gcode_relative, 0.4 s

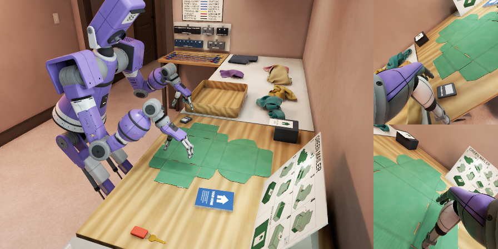R 487 -132 70, 0 0 -100, 100 0 0, 96, tips 15 -12 123, 21 106 124, 4 106 125, -13 107 122. L 357 285 86, -8 -1 -100, -100 0 8, 72, tips 15 12 123, 15 -105 124, 6 -44 75, -10 -40 68. Base. Camera 843 -1032 701, -29 84 -46, 94 33 -1

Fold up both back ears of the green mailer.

T1 G91 G1 X0.0 Y0.0 Z0.0 A0.0 B0.0 C0.0 S86.2
T1 M100 (index) -4.0 0.0 0.0
T1 M100 (middle) 0.0 -47.1 -15.0
T1 M100 (ring) 0.0 -38.0 -4.0
T2 G91 G1 X0.0 Y0.0 Z0.0 A0.0 B0.0 C0.0 S72.2
T2 M100 (ring) 0.1 -0.6 -1.1
